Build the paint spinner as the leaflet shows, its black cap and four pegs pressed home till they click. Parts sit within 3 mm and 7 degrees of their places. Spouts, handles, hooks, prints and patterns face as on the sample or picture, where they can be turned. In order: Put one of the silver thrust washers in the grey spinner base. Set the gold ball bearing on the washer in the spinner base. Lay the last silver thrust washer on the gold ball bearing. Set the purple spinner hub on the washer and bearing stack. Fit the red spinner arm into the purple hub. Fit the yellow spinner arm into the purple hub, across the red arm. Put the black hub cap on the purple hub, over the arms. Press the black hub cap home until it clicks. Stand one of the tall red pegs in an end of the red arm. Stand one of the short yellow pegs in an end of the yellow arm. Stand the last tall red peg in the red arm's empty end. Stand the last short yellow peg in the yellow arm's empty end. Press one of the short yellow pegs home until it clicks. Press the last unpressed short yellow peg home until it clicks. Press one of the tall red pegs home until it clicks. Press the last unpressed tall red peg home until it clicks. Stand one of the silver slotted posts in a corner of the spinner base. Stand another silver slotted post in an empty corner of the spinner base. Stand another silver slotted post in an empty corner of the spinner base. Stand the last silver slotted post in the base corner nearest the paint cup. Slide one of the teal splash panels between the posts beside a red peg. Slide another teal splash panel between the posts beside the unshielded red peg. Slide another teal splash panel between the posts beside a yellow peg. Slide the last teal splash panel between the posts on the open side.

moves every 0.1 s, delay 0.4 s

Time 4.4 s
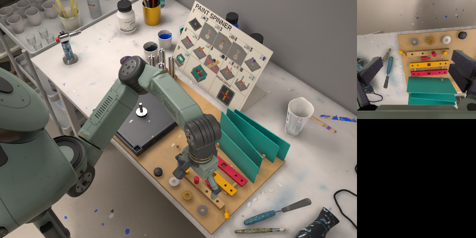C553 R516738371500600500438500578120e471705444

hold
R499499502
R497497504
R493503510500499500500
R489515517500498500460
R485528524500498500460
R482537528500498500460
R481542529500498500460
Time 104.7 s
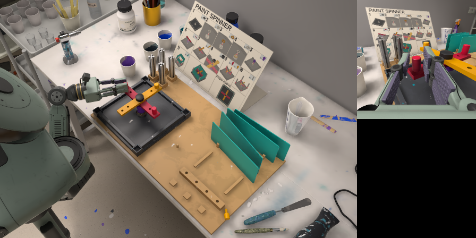C553 R446763489597500523523500403027e386825409

R530494458499516514500e482478521
R533499454499518515500e484475524
R534503453500518516500
R533504454501518516500
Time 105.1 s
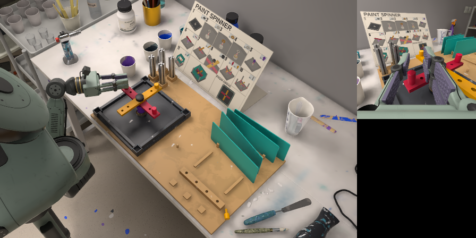C553 R449755486598505518518500402027e379819415

R533505454502518516500
R533506454503519515500
R533508453505519515500
R532508455506518514500
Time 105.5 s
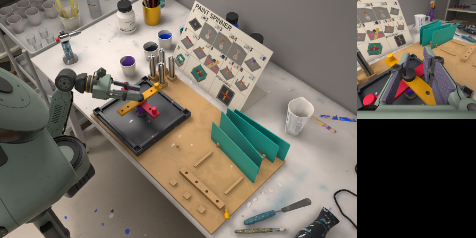C553 R463753468596526494494501400027e373809425

R532508455506518514500
R532508455507518514500
R533508454508518514500
R532508454509518513500
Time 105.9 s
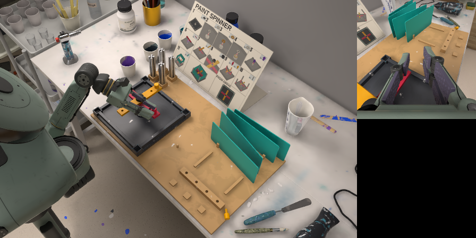C553 R477756449583548472468501405027e374797440

R532509455509518511500
R533509455510518511500
R533510455511518511500
R532509457512518510500
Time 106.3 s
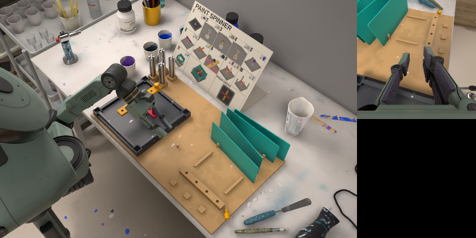C553 R490760430562567459445500417027e386780458

R532509456513518508500
R533510456513518508500
R533510456514517507500
R533510457514517506500
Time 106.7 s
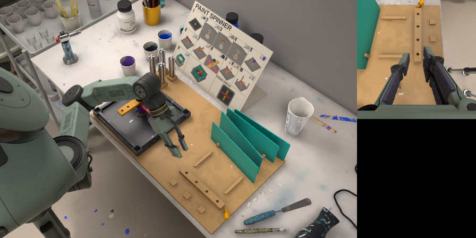C553 R504763412538582457425500434027e411762470

R533511456514518505500
R533512456515518504500
R533512457515518503500
R532513459515517502500
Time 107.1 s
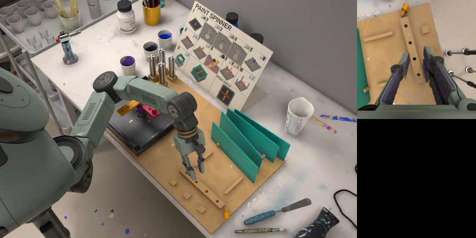C553 R517767394517593466411499455027e443745469

R529514463513515501500
R524515469511512500500
R515514482507508499500
R507513492
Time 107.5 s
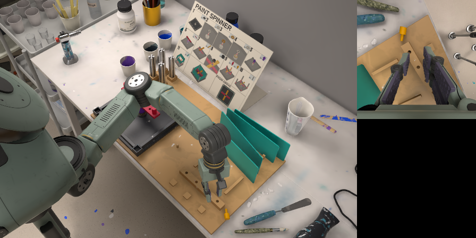C553 R531772376503599484402499479027e473734454

R502508499
R500503500500500500500
hold
hold
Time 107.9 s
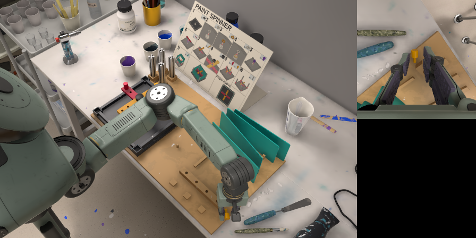C553 R541778363500600500400500497027e489729437

R501504501
R501509501499499500500
R500515500
R500519500500499499500
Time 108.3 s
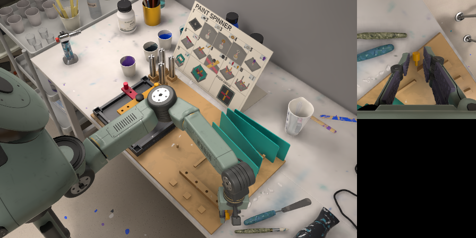C553 R541780363500600500400500498027e490730436

R500517500500499499500
R500512500
R500506500
R500503500500500500483
